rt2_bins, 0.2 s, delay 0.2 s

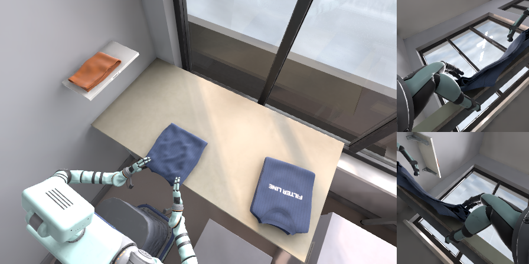R 429 -123 3, 82 43 -38, 33 18 93, 75, tips 13 -4 105, 18 83 105, 3 83 105. L 435 100 2, 82 -44 -38, -33 17 -93, 74, tips 13 4 105, 18 -83 105, 3 -82 106. Base. Camera 291 -391 1151, 37 26 -89, 52 -85 -3

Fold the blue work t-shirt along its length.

0 128 128 128 128 128 128 27 128 130 128 127 126 128 128 127 128 128 128 128 128 128 128 26 128 127 128 128 128 128 128 129 128 128 128 128
